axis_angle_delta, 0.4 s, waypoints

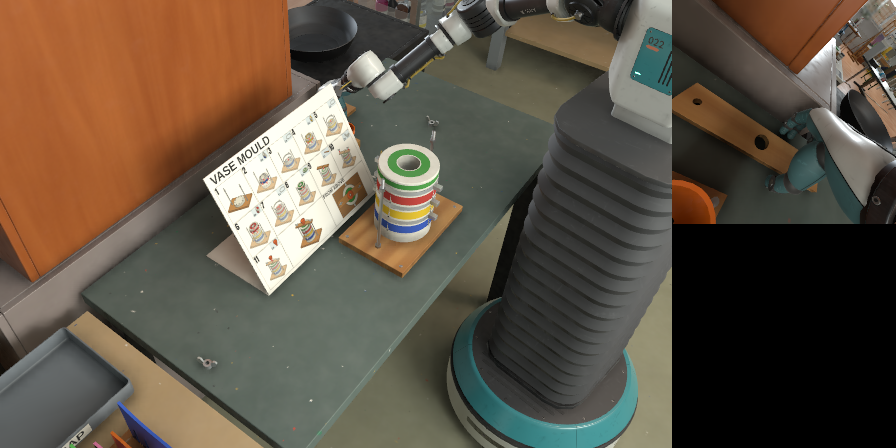R 187 -757 19, 0 -1 -100, 15 -99 0, 67, tips 15 6 125, 24 87 126, 6 87 125, -10 41 66, -21 39 59. Base. Camera 1218 333 1148, -48 -50 -72, -72 69 0

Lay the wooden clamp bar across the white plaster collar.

position: 3.4 0.5 -0.5; rotation: 0.92 -0.33 -0.22 0.1; thumb: 0.0 0.0 0.0; index: 0.0 0.0 0.0; middle: 0.0 0.0 0.0; ring: 0.0 0.0 0.0; little: 0.0 0.0 0.0
base: 0.0 0.0 0.0
